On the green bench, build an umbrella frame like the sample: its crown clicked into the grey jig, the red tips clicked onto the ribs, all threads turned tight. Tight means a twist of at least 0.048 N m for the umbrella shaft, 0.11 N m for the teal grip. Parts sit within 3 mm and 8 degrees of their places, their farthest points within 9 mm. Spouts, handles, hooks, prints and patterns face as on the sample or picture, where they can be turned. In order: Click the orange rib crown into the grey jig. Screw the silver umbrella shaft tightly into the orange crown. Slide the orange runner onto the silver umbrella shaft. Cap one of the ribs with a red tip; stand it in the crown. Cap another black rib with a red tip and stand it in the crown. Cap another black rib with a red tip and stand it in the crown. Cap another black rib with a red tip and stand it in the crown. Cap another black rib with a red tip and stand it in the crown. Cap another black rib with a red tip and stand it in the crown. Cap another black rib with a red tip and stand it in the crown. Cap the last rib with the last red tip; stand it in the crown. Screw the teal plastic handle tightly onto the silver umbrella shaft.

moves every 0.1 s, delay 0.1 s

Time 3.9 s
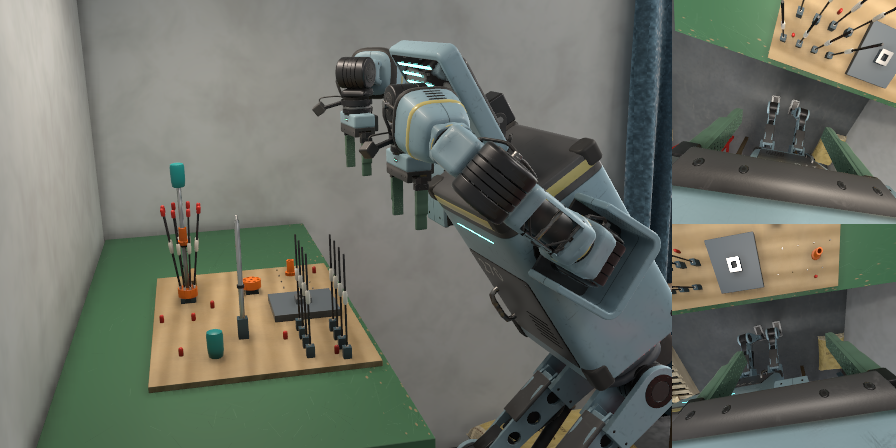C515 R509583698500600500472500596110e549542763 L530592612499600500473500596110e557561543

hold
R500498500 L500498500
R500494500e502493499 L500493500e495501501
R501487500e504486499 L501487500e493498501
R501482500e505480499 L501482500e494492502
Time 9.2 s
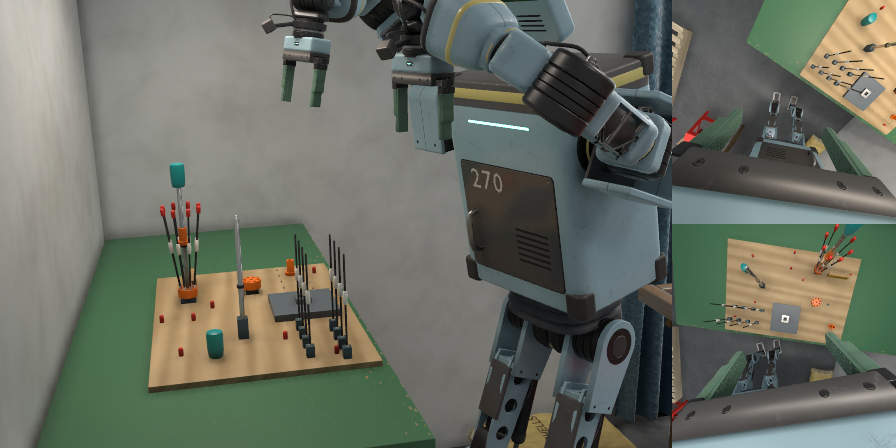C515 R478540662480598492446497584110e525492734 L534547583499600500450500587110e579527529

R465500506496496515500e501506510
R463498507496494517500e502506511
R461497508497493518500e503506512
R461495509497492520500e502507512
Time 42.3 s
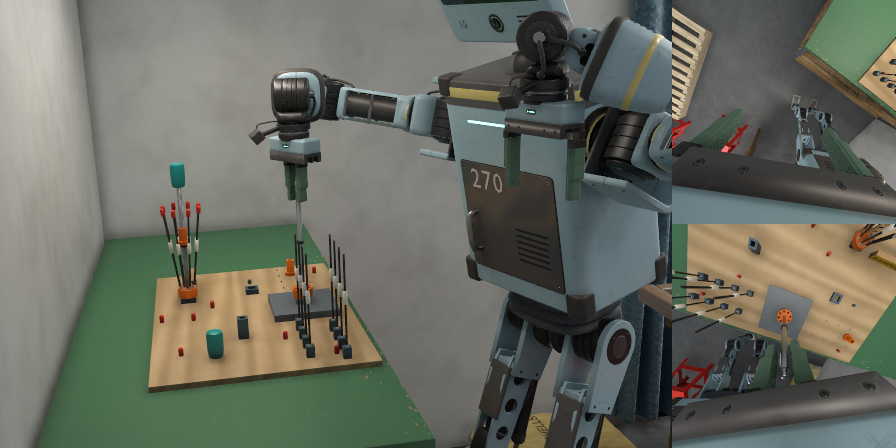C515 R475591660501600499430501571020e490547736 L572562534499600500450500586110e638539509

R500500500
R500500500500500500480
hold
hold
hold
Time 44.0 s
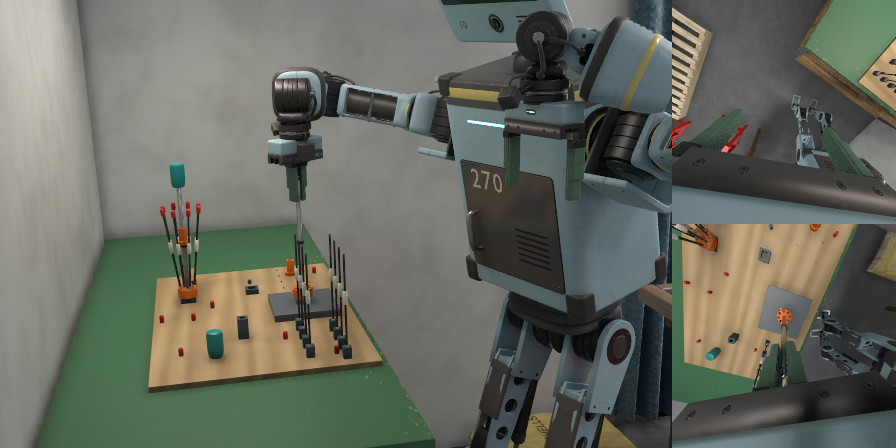C515 R476591661500600499587501550009e490545736 L572562534499600500450500586110e638539509

R500500500500555500500
R501500500500555500500
R501500499500555501500
R500500499500555500500e500496498
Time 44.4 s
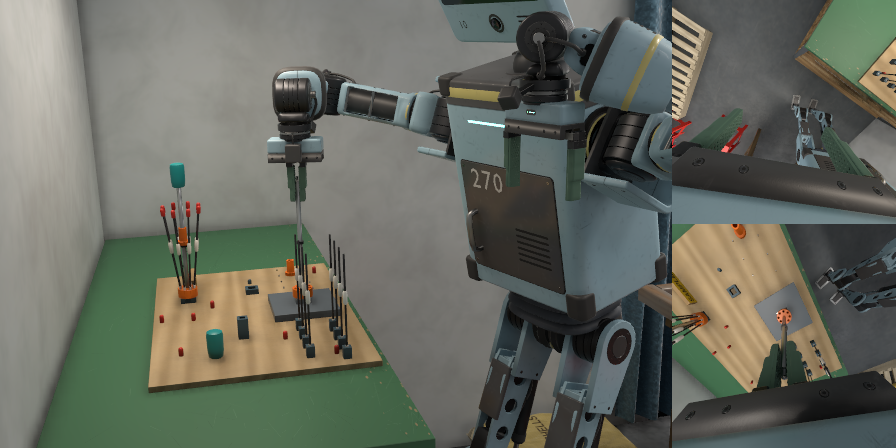C515 R476591661500600499598500480009e491544736 L572562534499600500450500586110e638539509

R500500499500555500500
R500500499500555501500
R500500499500555501500e500496498
R500500499500555500500
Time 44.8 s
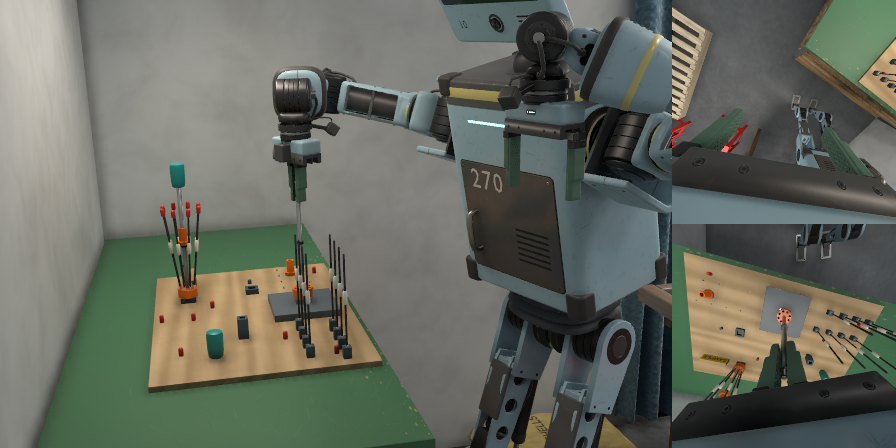C515 R476591661500600499543499410009e491542736 L572562534499600500450500586110e638539509

R500500499500555500500
R500500499501555500500e501494500
R499500500501556500500
R499500500500556500500
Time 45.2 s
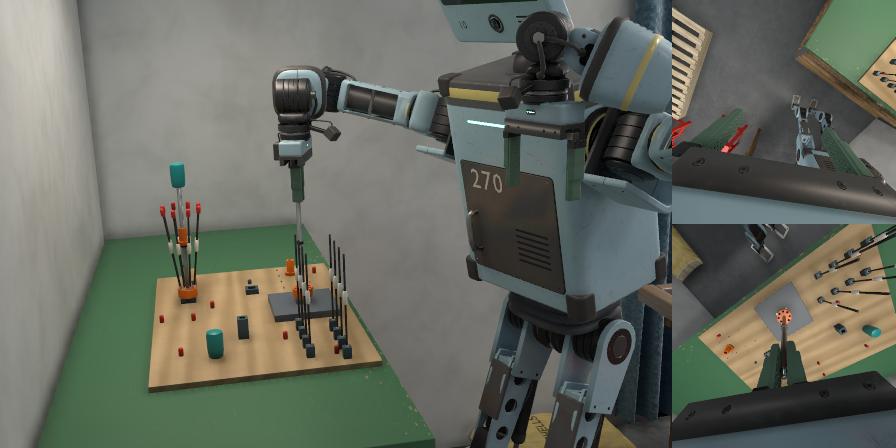C515 R476591660500600499463499407009e491540736 L572562534499600500450500586110e638539509

R499501500501555500500
R499501500501555500500e500496498
R499501500500554500500
R499501500500536500500
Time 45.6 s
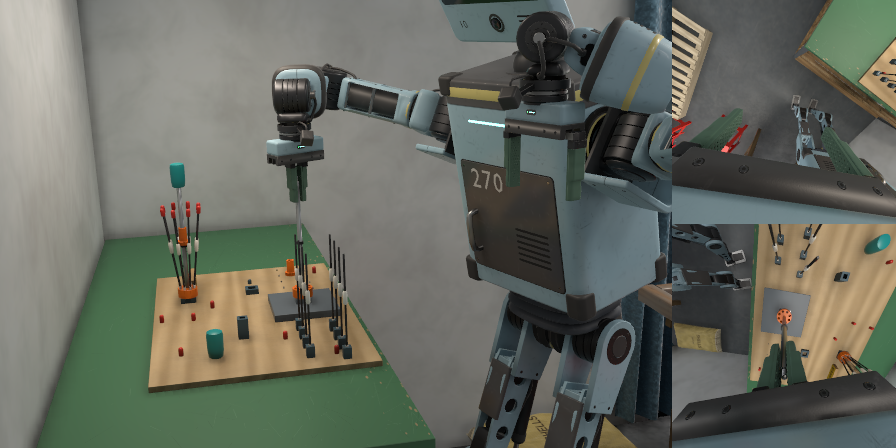C515 R476591660500600499407500464009e491539736 L572562534499600500450500586110e638539509

R500500500500514500500
R500500500500503500500
hold
R500500500500500500511
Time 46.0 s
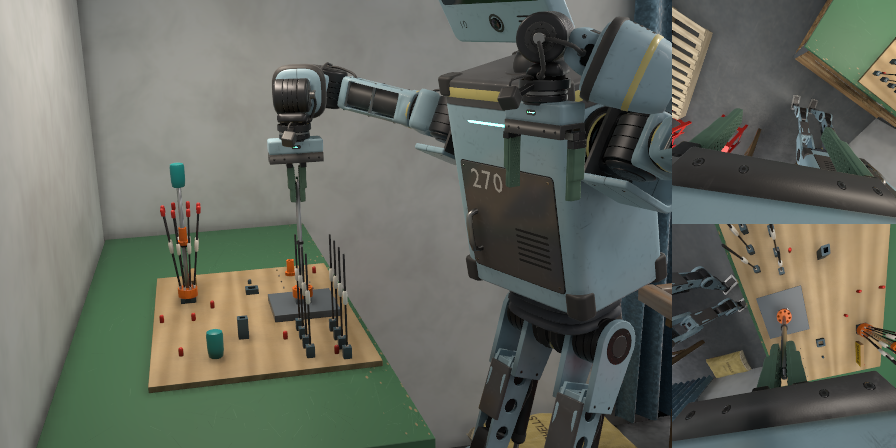C515 R476591660500600499401500486009e491539736 L572562534499600500450500586110e638539509

hold
hold
hold
R500500500500498500500
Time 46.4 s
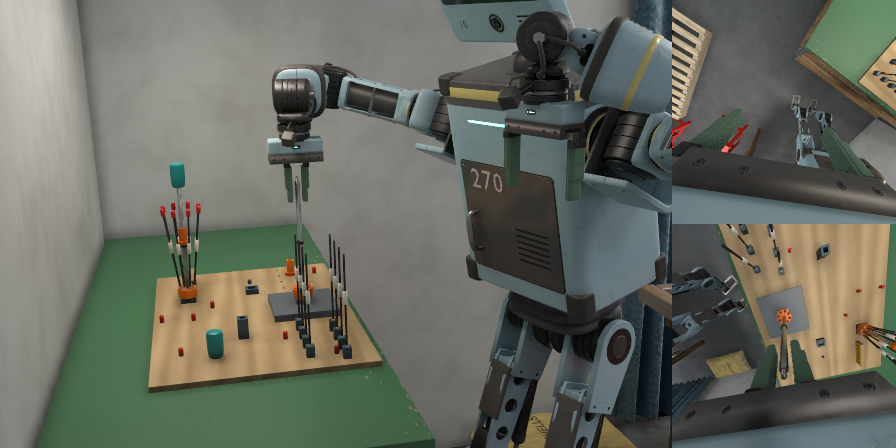C515 R476591660500600499401500486020e491539736 L572562534499600500450500586110e638539509

R500500500500481500500
R500500500500460500500e499501498
R500501500500448500500
R501501500500445500500
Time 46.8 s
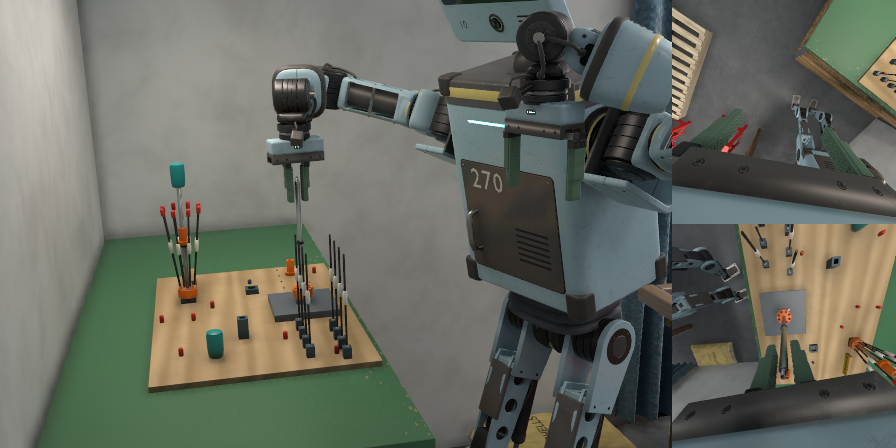C515 R476591660500600499409500458020e491540736 L572562534499600500450500586110e638539509

R501500501500445500500e500501500
R501500501501445500500
R500499500500444500500
R500500500500445500500
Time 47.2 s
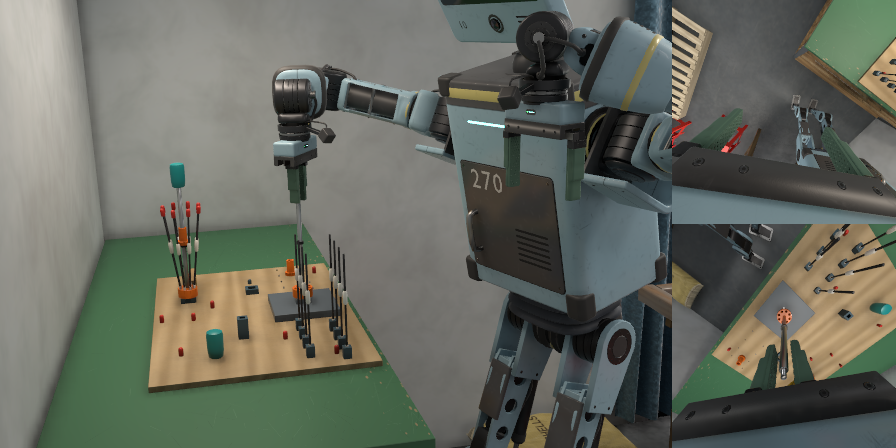C515 R476591660500600500479500402020e491541736 L572562534499600500450500586110e638539509

R500500501500445500500e500502501
R500501501500445500500
R500500500500445500500
R500500500500445500500e500502501
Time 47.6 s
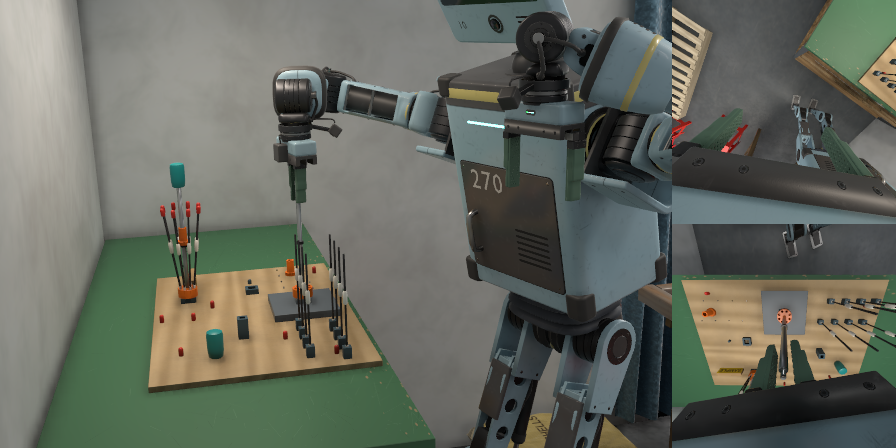C515 R476591661500600499558500418020e490543736 L572562534499600500450500586110e638539509

R500500501500445500500
R499500501500445500500
R499500500500444500500e500502501
R499500500500445500500
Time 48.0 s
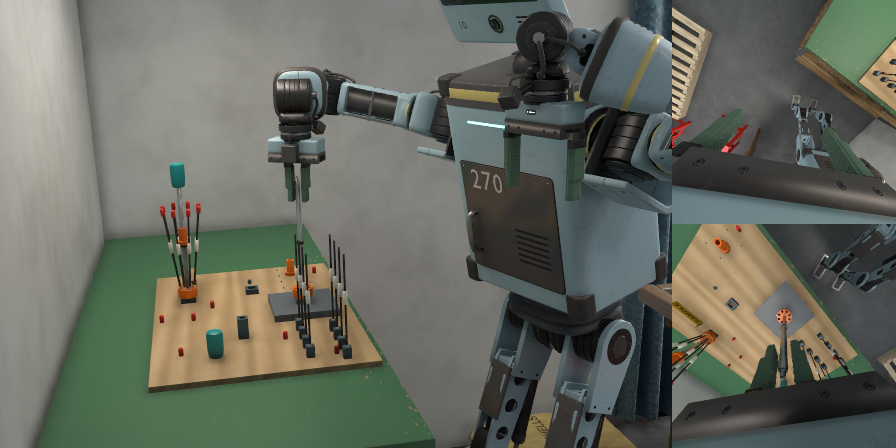C515 R476591661499600499597500477020e490544736 L572562534499600500450500586110e638539509

R500500500500445500500
R499500500500445500500
R499500500500445500500e500501500
R499500500500444500500
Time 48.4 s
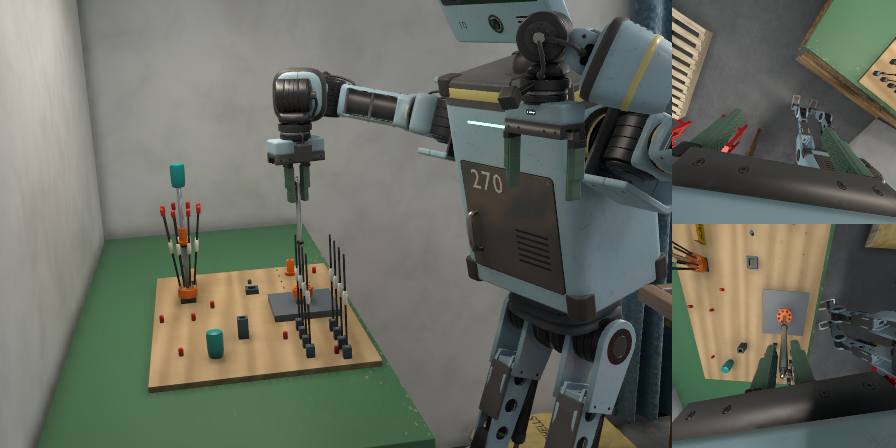C515 R475591661499600498577502564020e490545736 L572562534499600500450500586110e638539509

R500500500500444500500
R500501500500445500500
R500500499500445500500e499500497
R500500499500445500500
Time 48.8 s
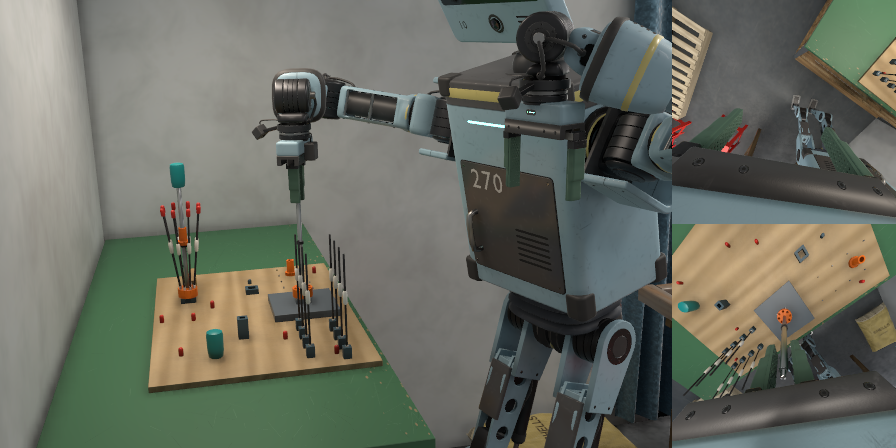C515 R475591661500600498504502600020e490546736 L572562534499600500450500586110e638539509

R500500499500445500500
R500500500501447500500
R500500499500463500500e499499497
R500500499500485500500
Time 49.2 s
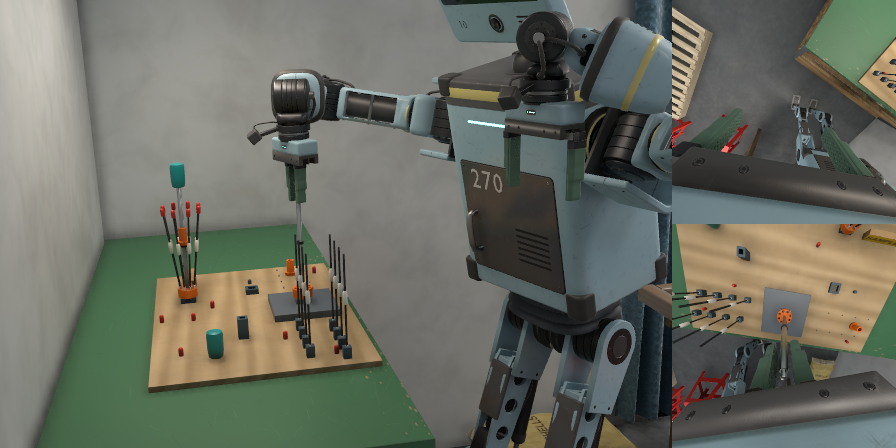C515 R475591661501600499438502578020e490547736 L572562534499600500450500586110e638539509

hold
hold
R500500500500500500480
hold
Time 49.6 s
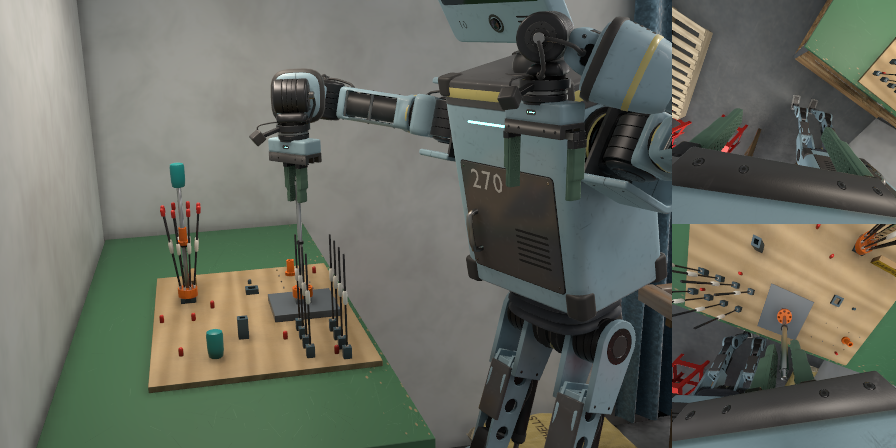C515 R475591660501600499428501569019e490547736 L572562534499600500450500586110e638539509

hold
hold
R500500500500502500500
R500500500500519500500
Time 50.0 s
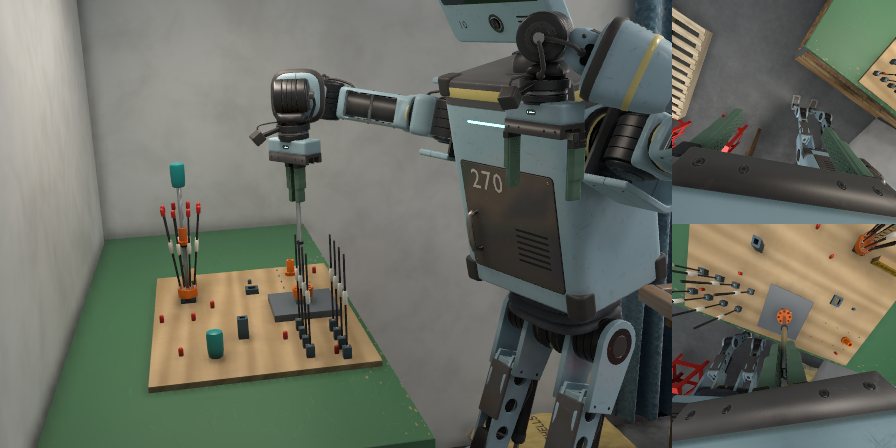C515 R475591660501600499428501570009e490547736 L572562534499600500450500586110e638539509

R500500501500540500500
R500500501500552500500
R500500501500555500500e502495503
R501500501500555500500
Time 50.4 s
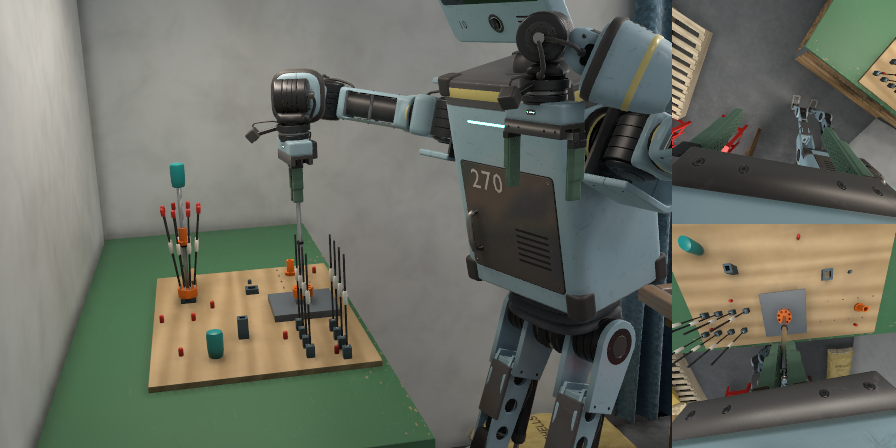C515 R475591661500600499490501600009e490546736 L572562534499600500450500586110e638539509

R501500501500555500500
R501500500500555500500
R501500500499555500500
R501500500499556500500e501497500
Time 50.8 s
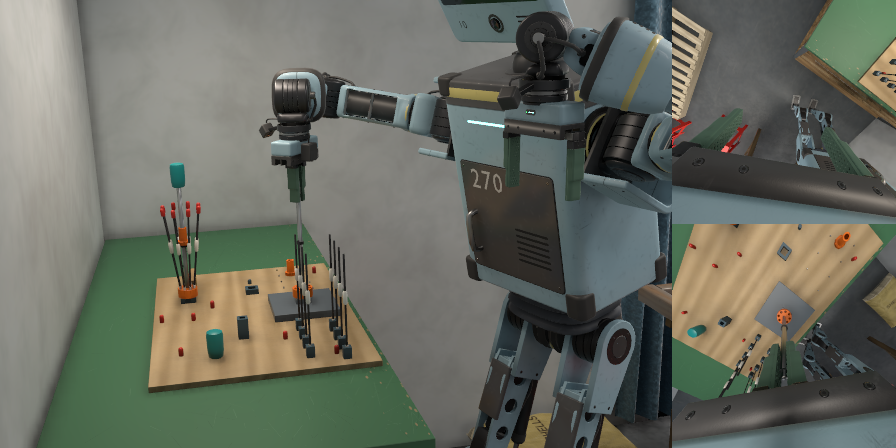C515 R475591661500600499558501581009e490546736 L571562534499600500450500586110e638539509

R501500500500555500500
R501500500500555500500
R501500499500555500500e501495500
R501500499500555500500
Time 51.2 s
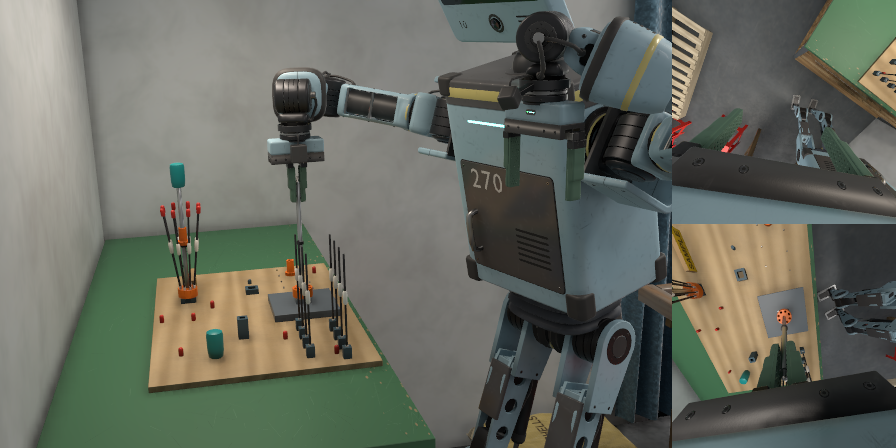C515 R476591661500600499600500502009e491544736 L572562534499600500450500586110e638539509

R501500499500555501500
R500500499500555501500
R500500499500555500500e500495499
R500500499500556500500
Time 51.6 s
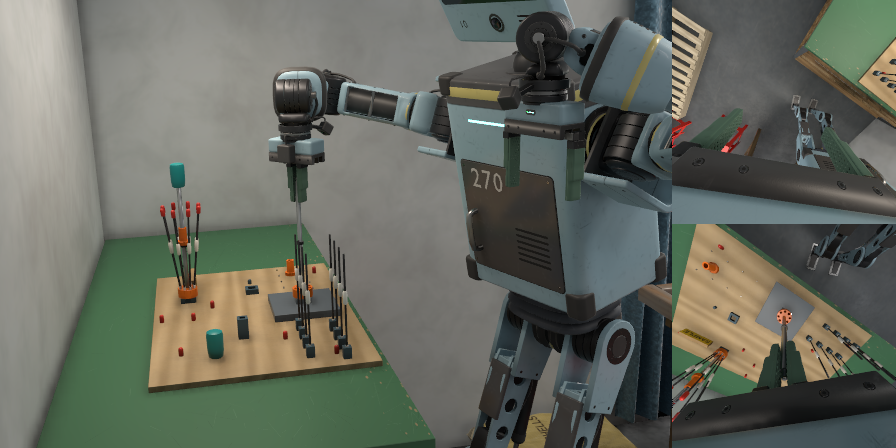C515 R476591661500600499569499428009e491543736 L572562534499600500450500586110e638539509

R500500499500556501500
R500500499500555500500
R499500499500555500500e501495499
R499500499501555500500
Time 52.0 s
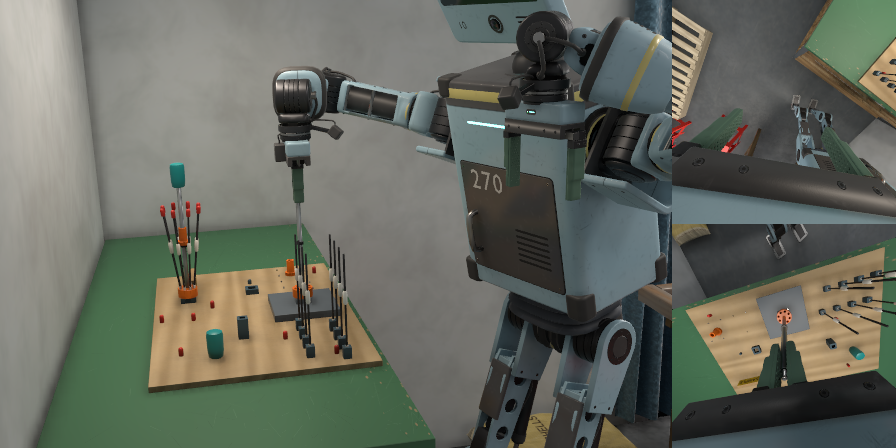C515 R476591660500600499493499400009e491542736 L572562534499600500450500586110e638539509

R499500499501555500500
R499500500501555500500
R499500500500555500500e501495500
R499501500500556500500
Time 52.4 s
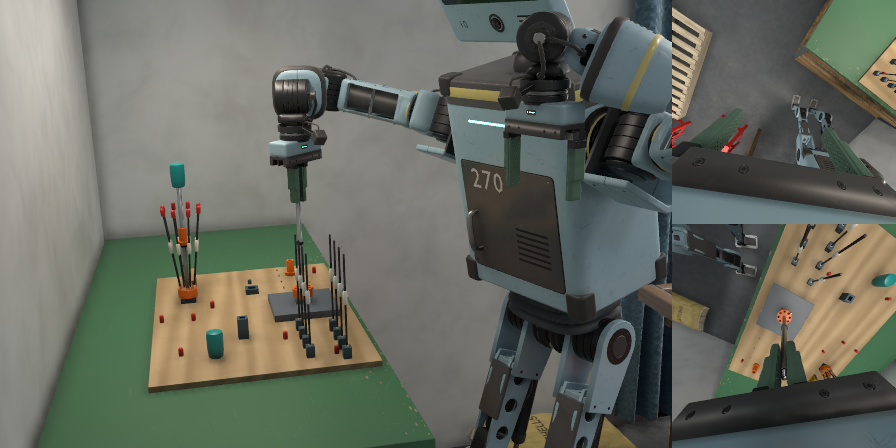C515 R476592660500600499422500437009e491540736 L572562534499600500450500586110e638539509

R499501500501554500500
R499501500500537500500
R500500501500515500500
hold
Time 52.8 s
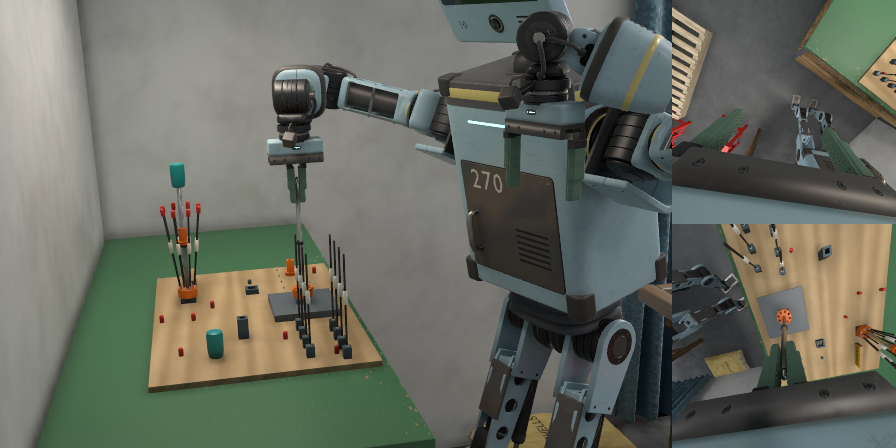C515 R476592660500600499401500486009e491540736 L572562534499600500450500586110e638539509

hold
R500500500501500499511
hold
hold
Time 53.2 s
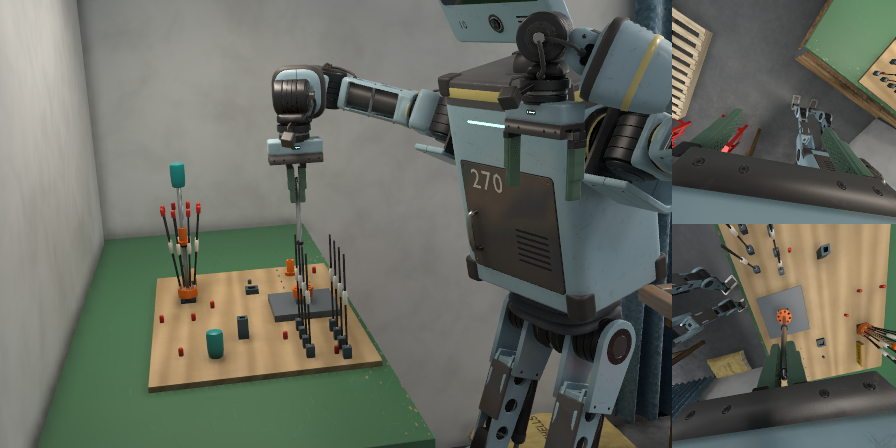C515 R476592660501600499401501486015e491540736 L572562534499600500450500586110e638539509

hold
R500500500500498500500
R500500500500481500500
R500500500500460500500e500500500
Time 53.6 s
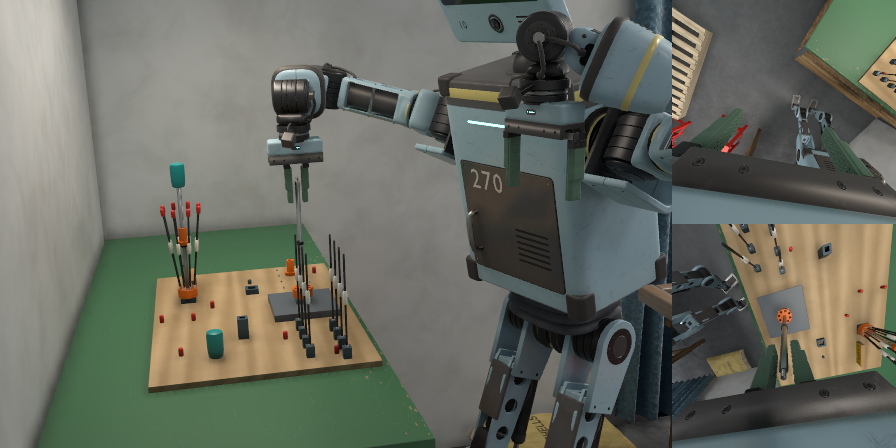C515 R476592660501600500402501482020e491539735 L572562534499600500450500586110e638539509

R500501500500449500500
R501500500500446500500
R501500501500445500500
R500500501499446500500e501501502
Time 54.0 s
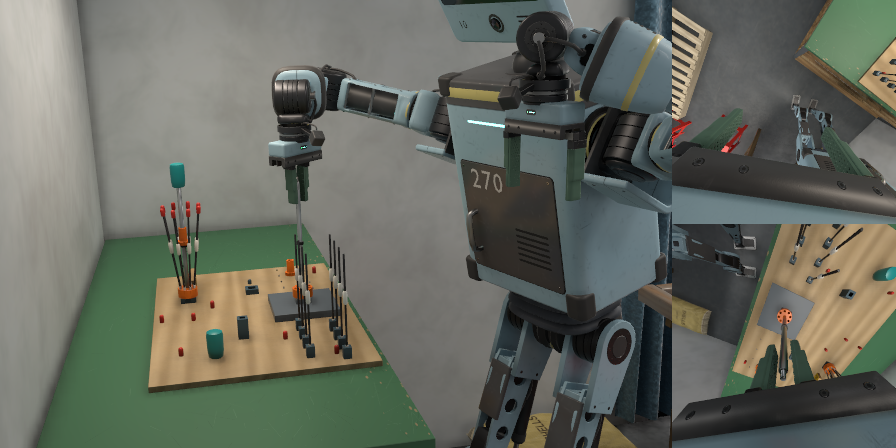C515 R476592660500600500449500414020e491541735 L572562534499600500450500586110e638539509

R500501500500446500500
R500500500500446500500
R500500500500445500500
R500500501500445500500
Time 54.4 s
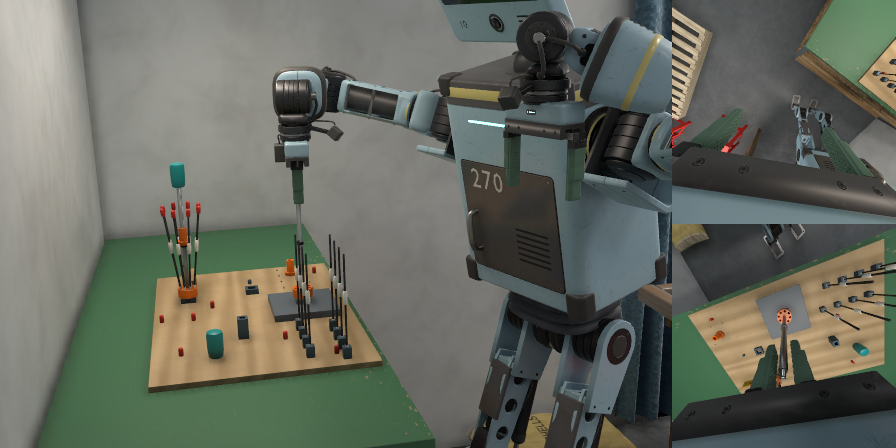C515 R476592660500600500528500404020e491542736 L572562534499600500450500586110e638539509

R500500501500446500500e500501500
R500500501500446500500
R500500500500446500500
R500500500500445500500e500502501
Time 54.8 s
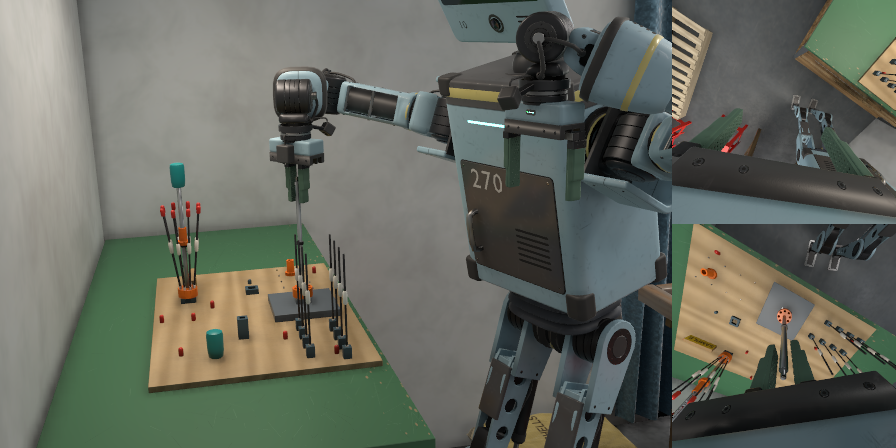C515 R476592661499600499589500454020e490544736 L572562534499600500450500586110e638539509

R499500500500445500500
R499500500500446500500
R499500500500446500500
R500500500500447500500e501500502
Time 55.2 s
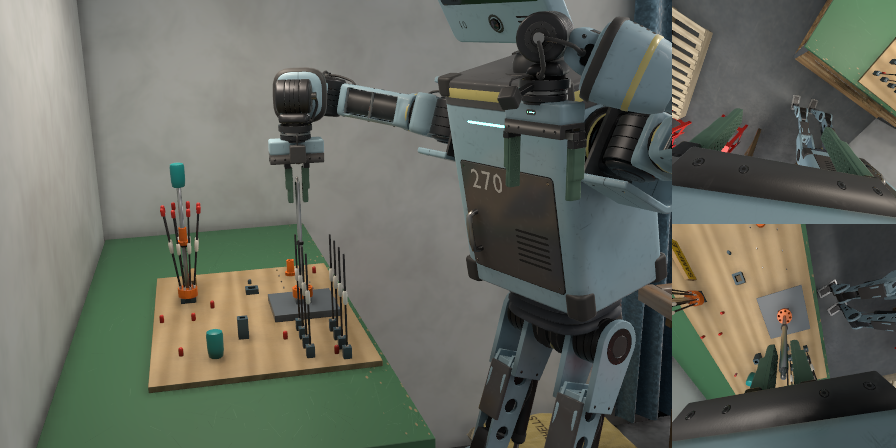C515 R476592661499600499597501524020e490544736 L572562534499600500450500586110e638539509

R500500501500464500500
R500500500500485500500
hold
hold
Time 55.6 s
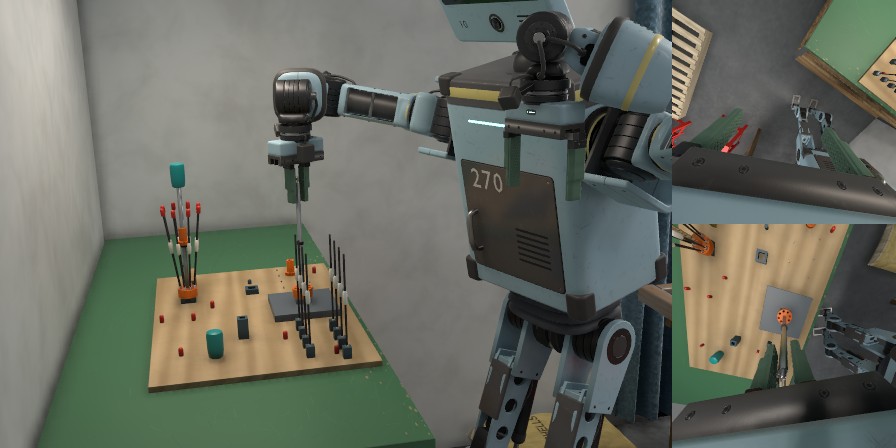C515 R476592661499600498578502562020e491545737 L572562534499600500450500586110e638539509

R500499500500500500480
hold
R500500500
hold
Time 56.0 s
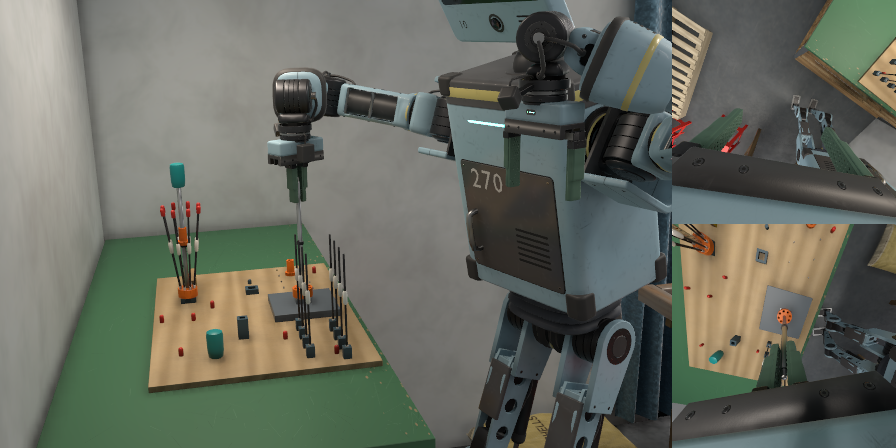C515 R476592661499600498578501562009e491545737 L572562534499600500450500586110e638539509

R500500500500502500500
R500500500500520500500
R500500500500543500500
R501500500500556500500
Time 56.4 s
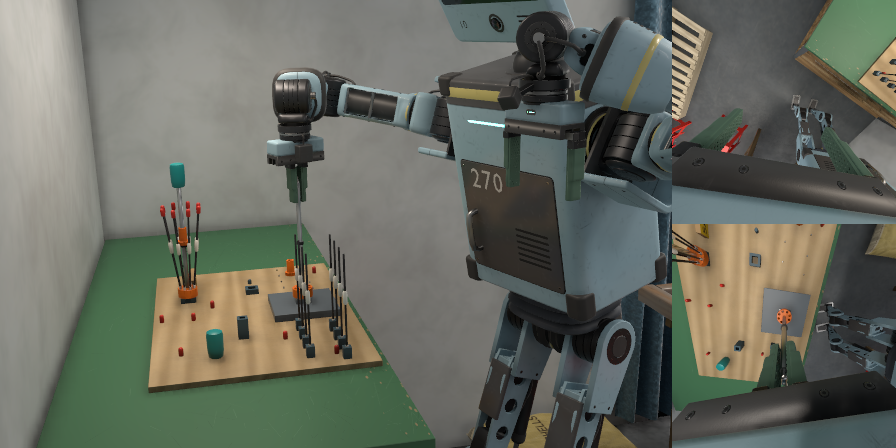C515 R476592661500600499590501545009e490545736 L572562534499600500450500586110e638539509

R501500500500558500500e501496501
R501500500500558500500
R501500500500558500500
R500500499500558500500e500496499
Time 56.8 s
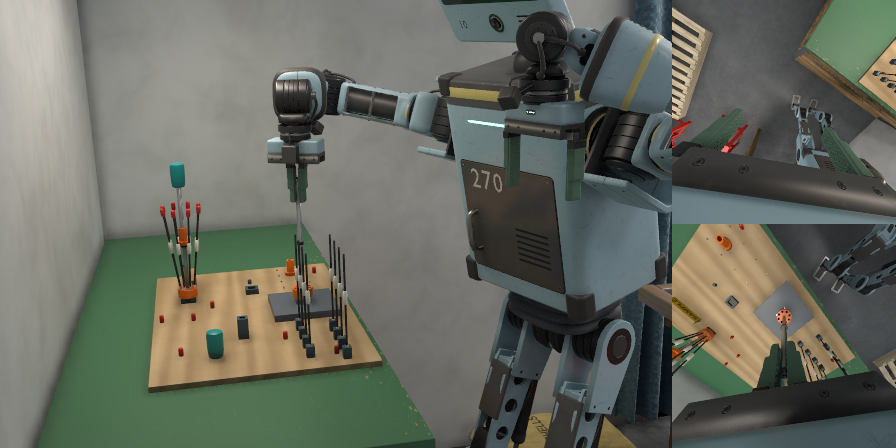C515 R476592661500600499587500451009e491544736 L572562534499600500450500586110e638539509

R500500499500558500500
R500500499500559500500
R500500500500559501500e501496499
R500500500500559500500
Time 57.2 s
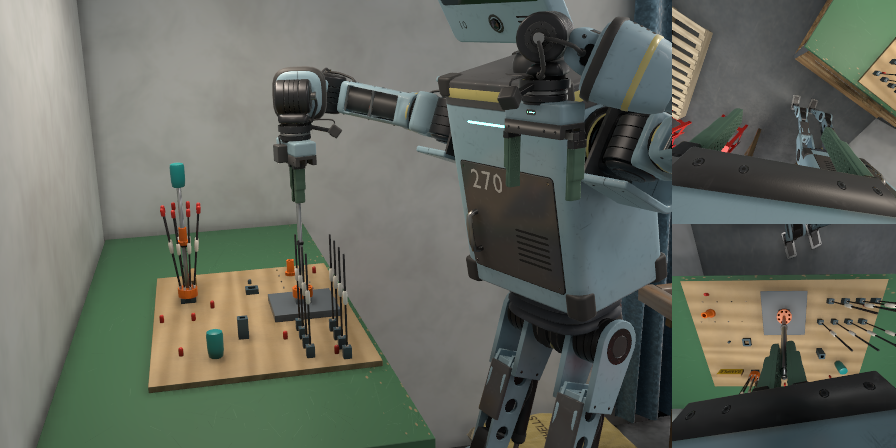C515 R476592660500600499518499402009e491542736 L572562534499600500450500586110e638539509

R500500499501557500500
R500500499501540500500
hold
hold
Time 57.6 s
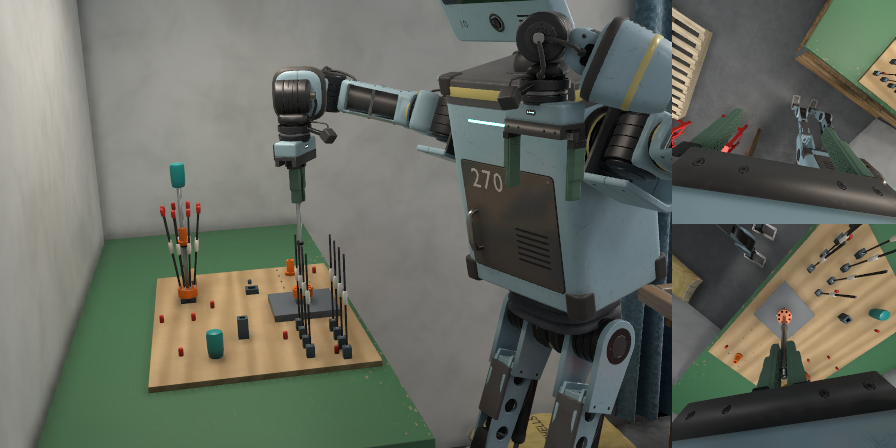C515 R476592660500600499463499407009e491542736 L572562534499600500450500586110e639539509

hold
R500500500500501500531
hold
hold
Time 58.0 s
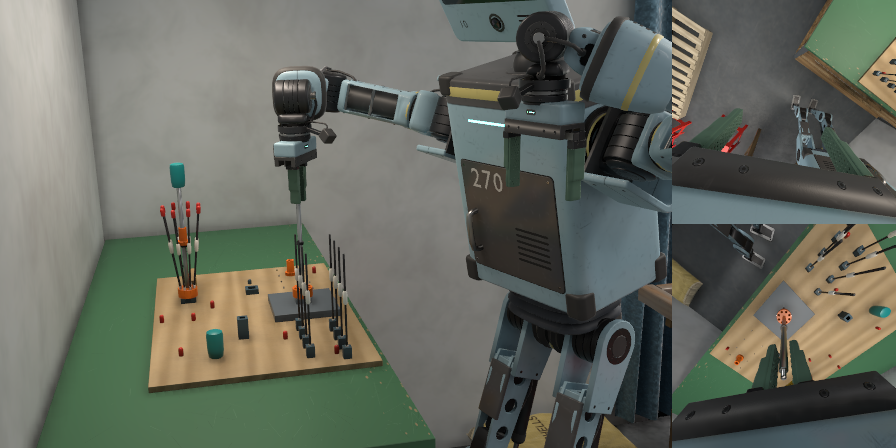C515 R476592660500600499462499408031e491542736 L572562534499600500450500586110e639539509

hold
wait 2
R498500501
R493498505501500501500
R486499512501500502500e503499505
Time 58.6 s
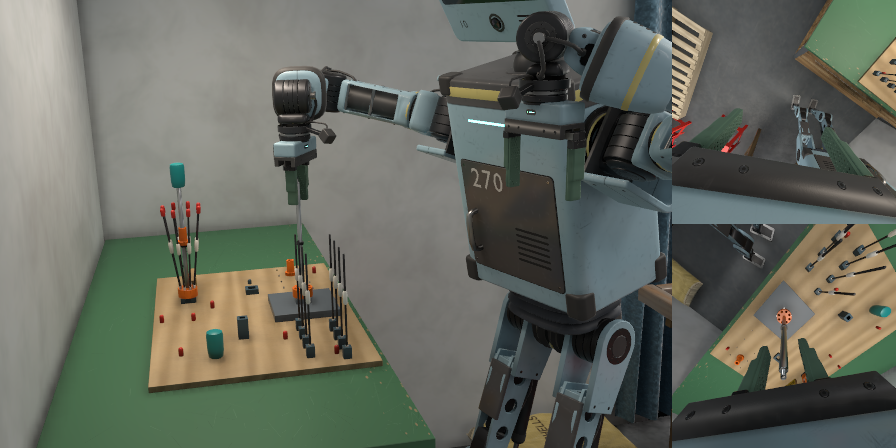C515 R476592660500600499462499408040e491542736 L572562534499600500450500586110e639539509

R476504521502500504500e506501512
R470511529503500506500
R472517536503500508500
R480524541504501509500
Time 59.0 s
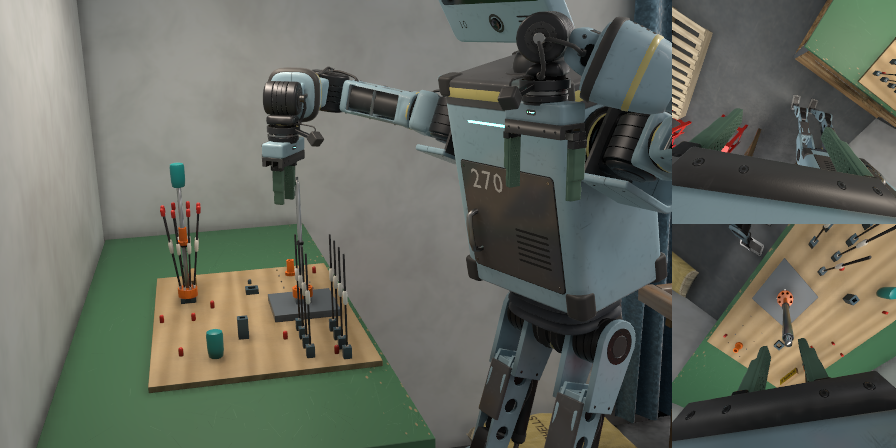C515 R466593669495600502462500408040e493543740 L572562534499600500450500586110e638539509

R492529543504501510500
R502532544505501512500
R508534544506501514500
R510536542506501514500
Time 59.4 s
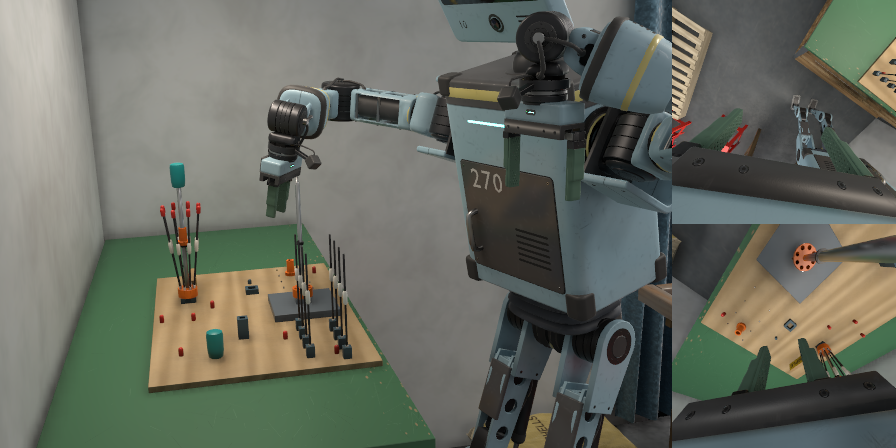C515 R462606688480598509460500408040e501551754 L571562534499600500450500586110e638539509

R511538541505500513500
R512538539505500512500
R512538537504501510500
R511535533503501507500
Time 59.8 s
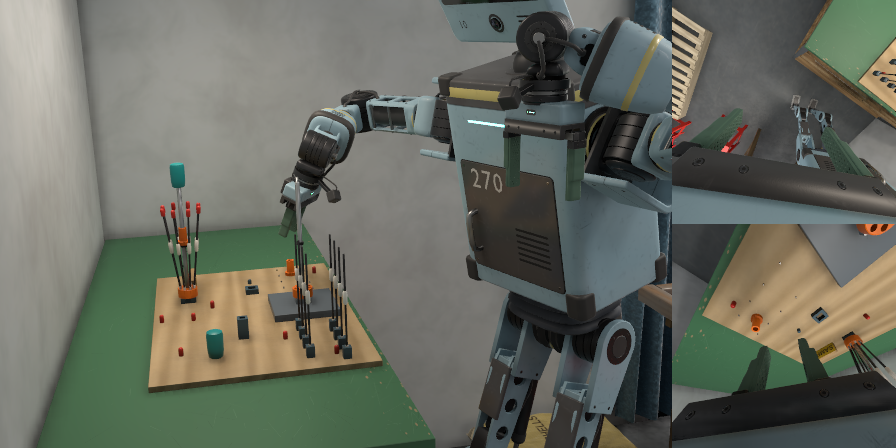C515 R467622706461591517460500409040e515559767 L572562534499600500450500586110e638539509

R508529526502500505500
R504522518501500504500
R498517510501500502500
R495512505
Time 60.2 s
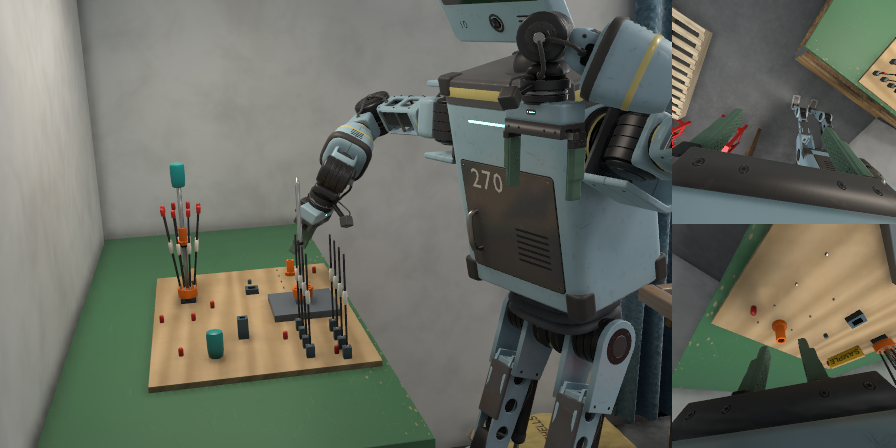C515 R470636718453586521459500409040e524561772 L572562534499600500450500586110e638539509

R497506501
hold
hold
hold
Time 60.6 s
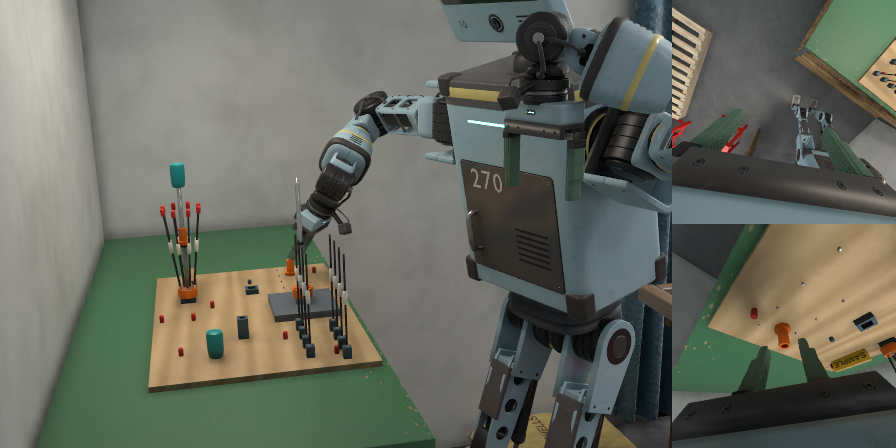C515 R469638719453586521459500409040e523561772 L572562534499600500450500586110e638539509

hold
R497503501
R495507502499500501500
R494510503
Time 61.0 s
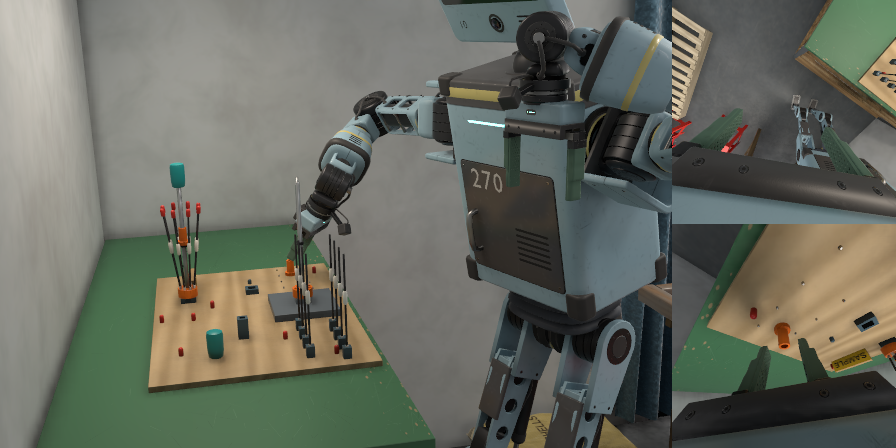C515 R468640719453586521459500409040e523561771 L572562534499600500450500586110e638539509

R493512504
R493513503
R494512503
R496508502
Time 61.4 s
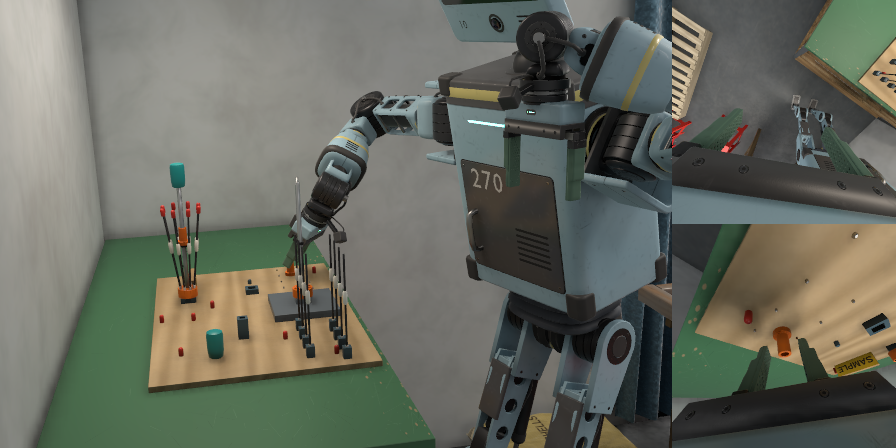C515 R465644720453586521459499409040e521562770 L572562534499600500450500586110e638539509

R497505501
hold
R500501500
hold
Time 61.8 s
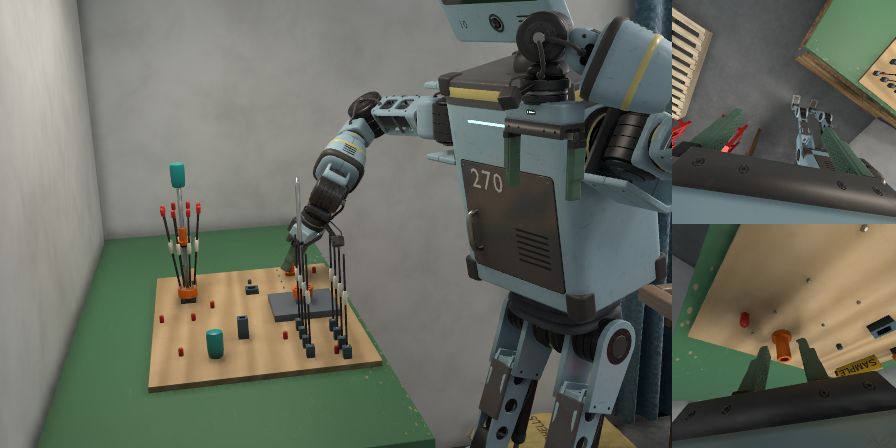C515 R464646721453586521459499409040e520562769 L572562534499600500450500586110e638539509

hold
R500500500500500500468
hold
hold
hold
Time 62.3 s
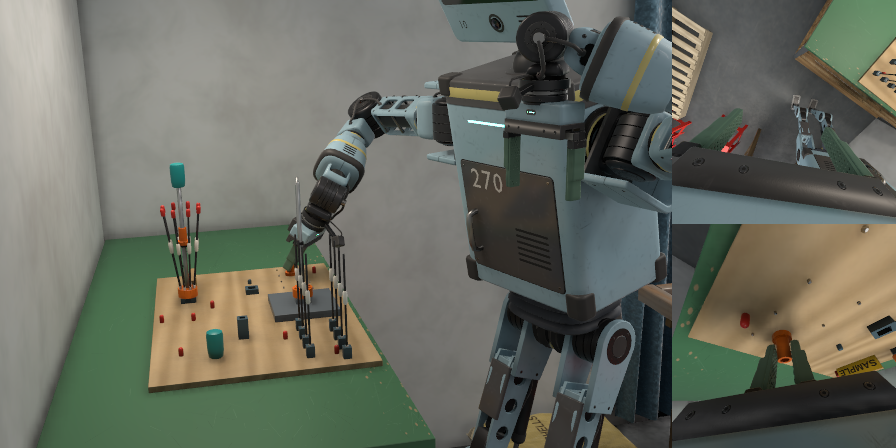C515 R464646721453586521459499409017e520562770 L572562534499600500450500586110e638539509

R500499500
R503493499
R506485496
R506476491
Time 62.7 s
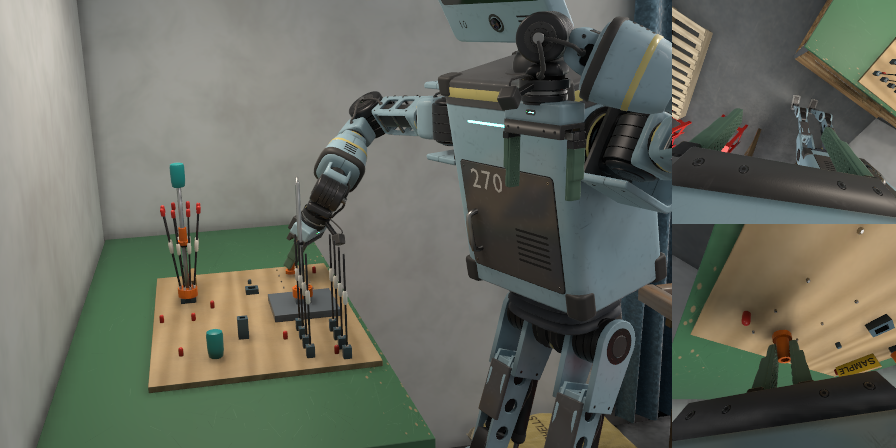C515 R465644720453586520459499409017e521562770 L571562534499600500450500586110e638539509

R503467486500499500500
R502458480500498499500
R502450476500498499500
R501447473501497500500
